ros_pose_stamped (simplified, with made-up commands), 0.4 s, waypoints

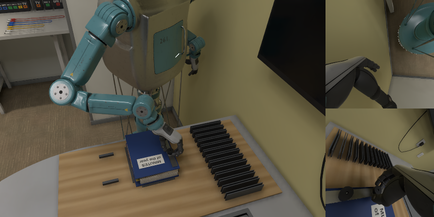R 374 -290 840, -1 -1 -100, 96 27 -1, 23, tips 13 27 124, 24 66 125, 5 64 125. L 14 318 786, -80 14 -59, -60 -29 75, 96, tips 15 12 123, 21 -106 124, 4 -106 125. Base. Camera 728 -795 1592, -47 59 -66, 77 63 2
right_pose: {position: {x: 0.3741, y: -0.2904, z: 0.8401}, orientation: {x: 0.603, y: 0.798, z: -0.006, w: 0.001}}
right_gripper: {position: 0.0232}
right_thumb: {thumb_x: 0.0134, thumb_y: 0.0266, thumb_z: 0.1242}
right_index: {index_x: 0.0236, index_y: 0.0658, index_z: 0.1250}
right_middle: {middle_x: 0.0054, middle_y: 0.0638, middle_z: 0.1247}
left_pose: {position: {x: 0.0144, y: 0.3184, z: 0.7855}, orientation: {x: 0.699, y: -0.552, z: -0.399, w: 0.218}}
left_gripper: {position: 0.0960}
left_thumb: {thumb_x: 0.0152, thumb_y: 0.0120, thumb_z: 0.1231}
left_index: {index_x: 0.0212, index_y: -0.1057, index_z: 0.1242}
left_middle: {middle_x: 0.0041, middle_y: -0.1062, middle_z: 0.1253}
base: {forward: 0.0000, left: 0.0000, turn_left: 0.000}

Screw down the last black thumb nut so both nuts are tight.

right_pose: {position: {x: 0.3754, y: -0.2921, z: 0.8404}, orientation: {x: 0.245, y: 0.970, z: -0.002, w: -0.001}}
right_gripper: {position: 0.0229}
right_thumb: {thumb_x: 0.0131, thumb_y: 0.0273, thumb_z: 0.1241}
right_index: {index_x: 0.0236, index_y: 0.0660, index_z: 0.1250}
right_middle: {middle_x: 0.0054, middle_y: 0.0640, middle_z: 0.1238}
left_pose: {position: {x: 0.0147, y: 0.3184, z: 0.7854}, orientation: {x: 0.699, y: -0.553, z: -0.398, w: 0.217}}
